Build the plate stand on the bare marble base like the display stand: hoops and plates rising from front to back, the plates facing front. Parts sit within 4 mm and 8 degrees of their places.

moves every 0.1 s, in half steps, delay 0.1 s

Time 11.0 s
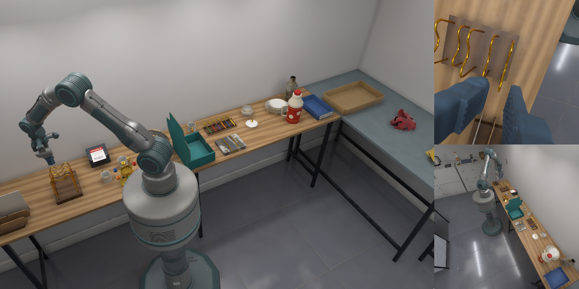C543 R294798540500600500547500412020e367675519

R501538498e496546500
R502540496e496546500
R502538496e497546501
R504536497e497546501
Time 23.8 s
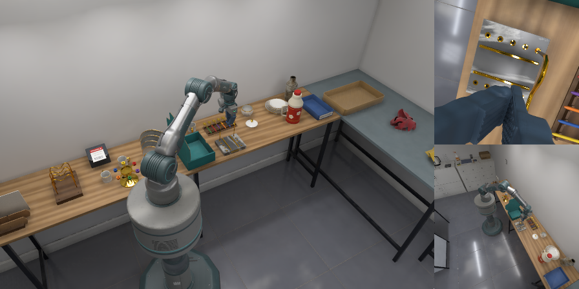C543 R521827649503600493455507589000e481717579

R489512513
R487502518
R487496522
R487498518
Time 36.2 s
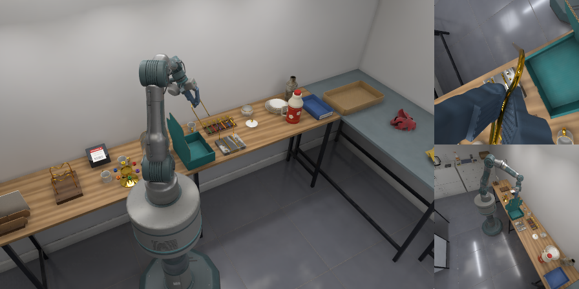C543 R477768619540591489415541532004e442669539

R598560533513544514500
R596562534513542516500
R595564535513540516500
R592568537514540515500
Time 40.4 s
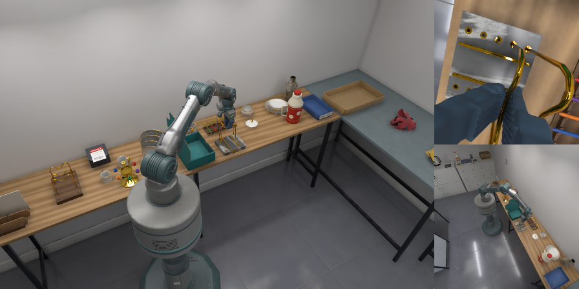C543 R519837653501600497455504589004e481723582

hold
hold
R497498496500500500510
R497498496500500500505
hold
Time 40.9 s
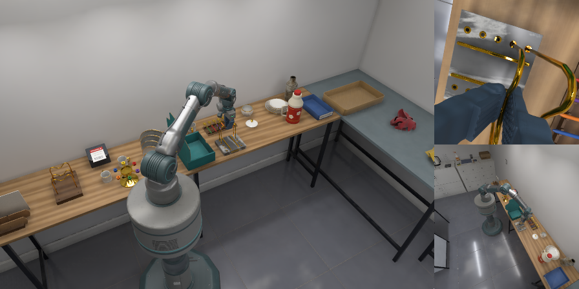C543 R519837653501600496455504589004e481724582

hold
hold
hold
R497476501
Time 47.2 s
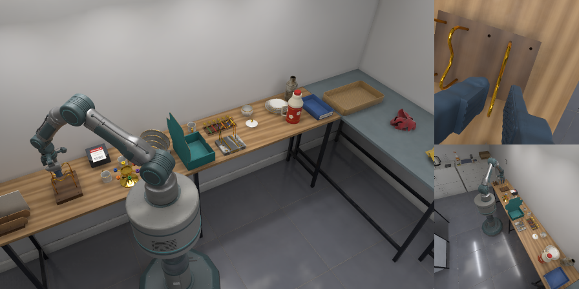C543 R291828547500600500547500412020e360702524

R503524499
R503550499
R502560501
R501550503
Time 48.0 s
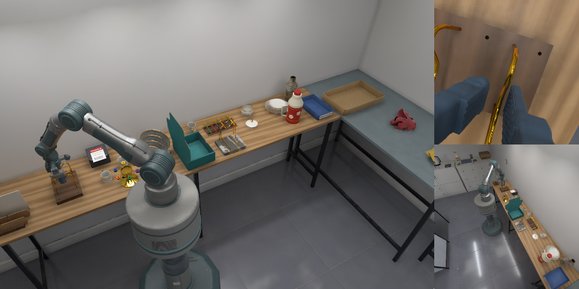C543 R290843548500600500547500412020e355711527

hold
R504498497500500500480
R503498499
hold
hold
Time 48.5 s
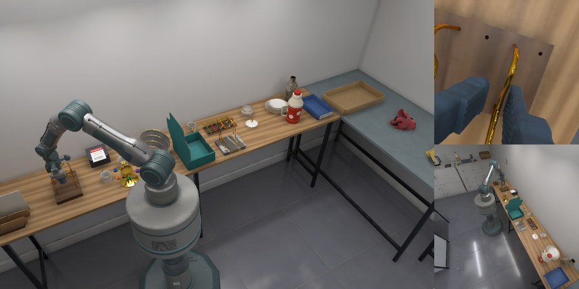C543 R290843548500600500547500412019e355711527

hold
hold
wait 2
R503472499
R503448499
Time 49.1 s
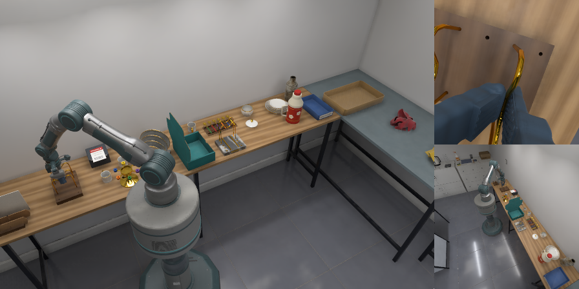C543 R290843549500600500547500412004e355711527

R511430501503504499500
R525430509504508497500
R551426524508516493500
R577428539513526488500
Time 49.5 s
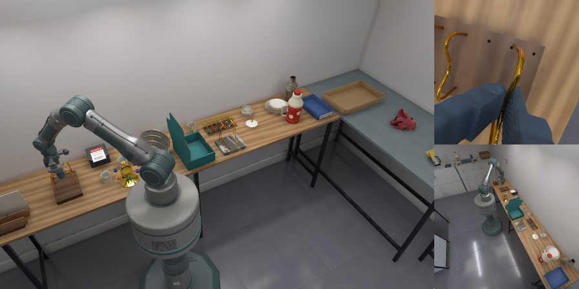C543 R292831549500600501545501410004e360703526

R597430547517532488500
R607436551520534488500
R612440551521534488500
R611444551522534487500
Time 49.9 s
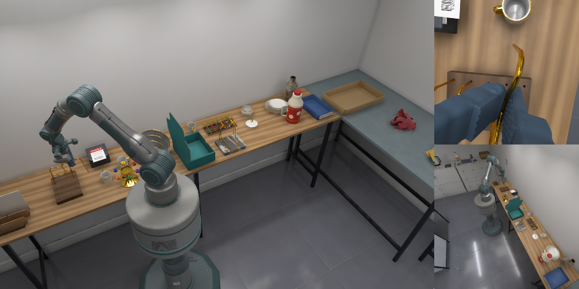C543 R310817559509599511525508404004e372690525

R613444551523534488500
R613444550523534489500
R616444550525534487500
R615444550524534488500
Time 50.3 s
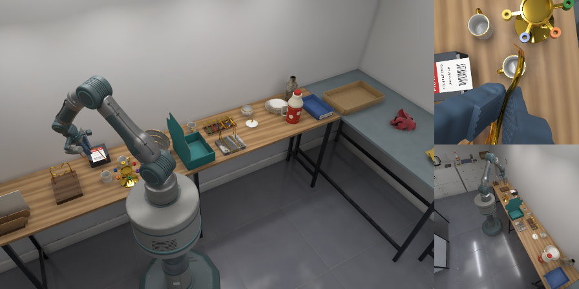C543 R333806570520596522502522403004e384680525

R613444550525534488500
R612442551524532488500
R610438550526532488500
R612436549526534488500
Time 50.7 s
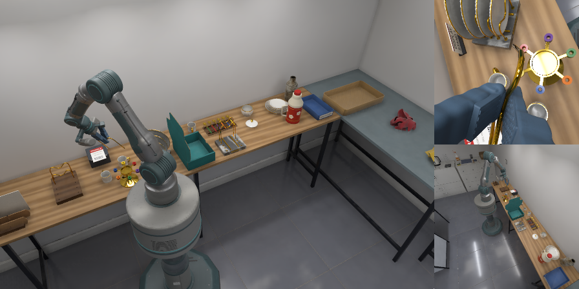C543 R357794581533589531482539410004e396673524

R612438547527534487500
R611438547527532487500
R611438545525534488500
R613438543526536488500
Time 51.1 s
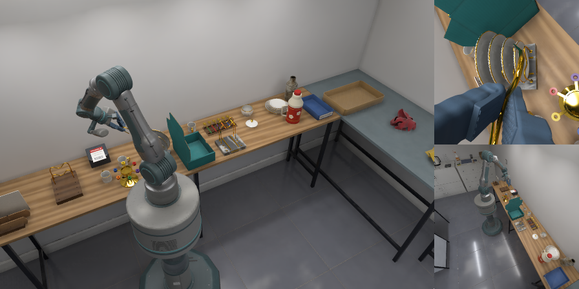C543 R379782591548580537466556424004e406669523

R616442542524536489500
R617444540525536488500
R617450537524538490500
R619458535522538492500
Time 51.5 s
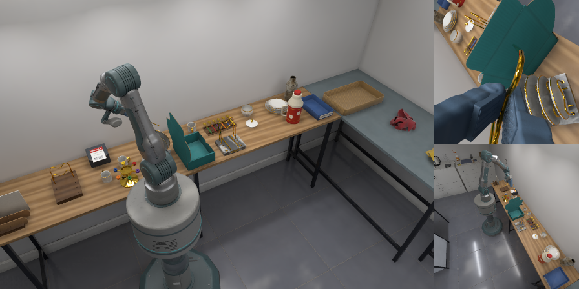C543 R403770600562570535453569446004e414667523

R622472535521538495500
R625486533522540499500
R623502531519540503500
R621516531517540507500
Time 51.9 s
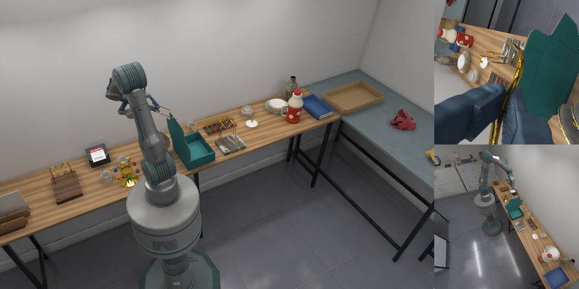C543 R428765608573564526443577472004e421666527

R619532529515540511500
R617542527515538514500
R612552523515538517500
R606558523514538520500
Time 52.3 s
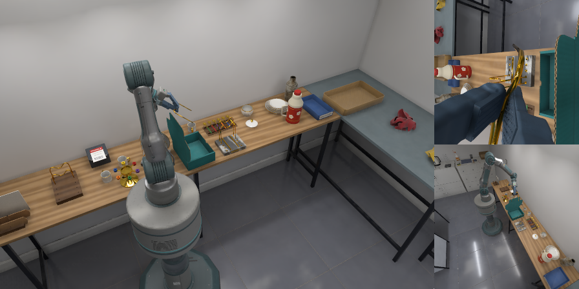C543 R452771614573567511432574498004e427668536

R601564523513540520500
R599568523513540521500
R596570524513540523500
R593570525513540522500
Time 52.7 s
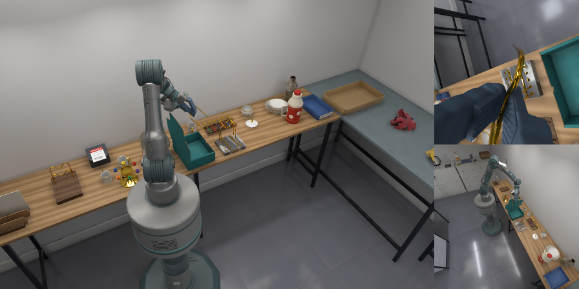C543 R474784620564577498426562525004e436673548

R591570527513542523500
R589570530513542523500
R585570532512542525500
R580572536513540525500
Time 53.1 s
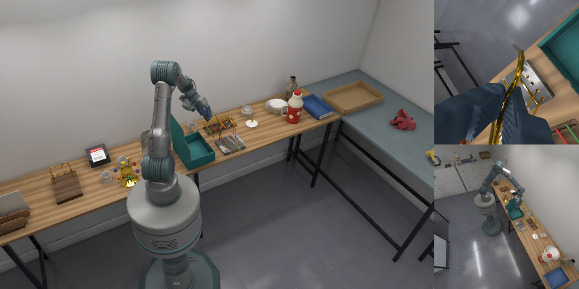C543 R493799626547587487429546552004e449683561

R578574540514540527500
R576574543515538527500
R572576546517536525500
R566578548518534525500
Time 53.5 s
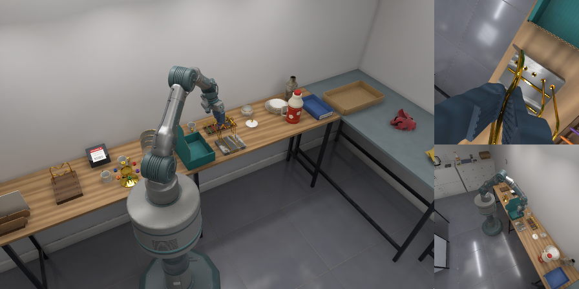C543 R510814634525596484440528575004e466697572

R551576549518528523500
R535568546516520520500
R515550534510510510500
R501532521506504505500
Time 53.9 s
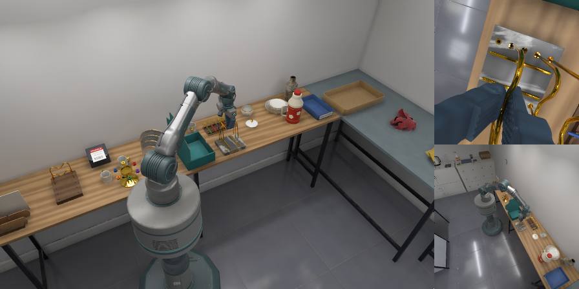C543 R522831645506600492454510588004e481715578

R495512511
R496502503
hold
hold
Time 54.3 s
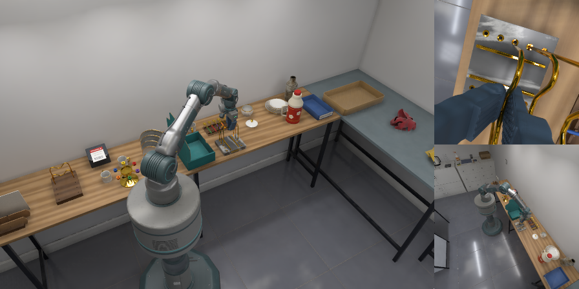C543 R522835648503600494456506589004e482720580

hold
R496496498
R493496496
R493496496
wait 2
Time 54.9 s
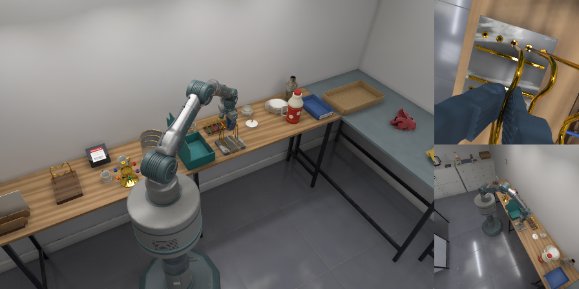C543 R522835648503600494456506589004e482720580

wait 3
R497498496
R497502496502500501500
R497506496
R497508496
R496508498
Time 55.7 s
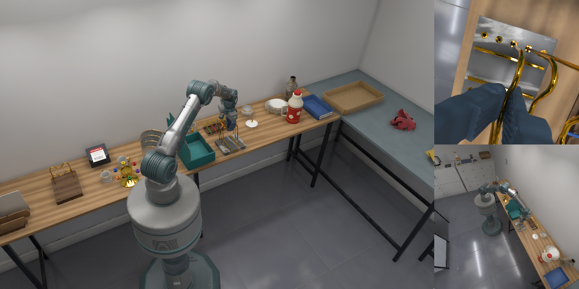C543 R522836648502600495455506589004e482720580

R496508498
R497508496
R499508497
R499508497
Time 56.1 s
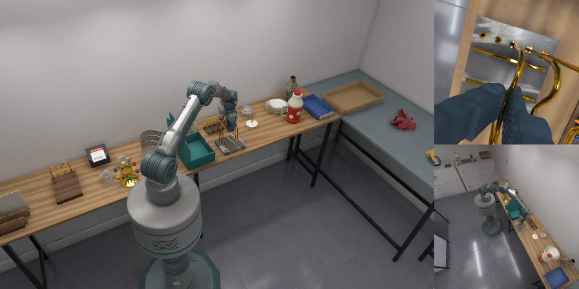C543 R521839648502600495455506589004e482721580

R499508497
R497508496
R497508496
R497506496
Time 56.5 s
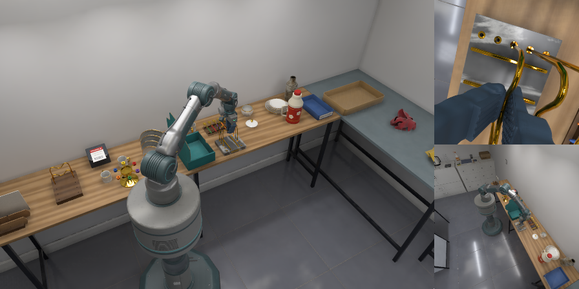C543 R522841648502600495455506589004e483723581

hold
hold
hold
R498496499500500500510
R498496499500500500505
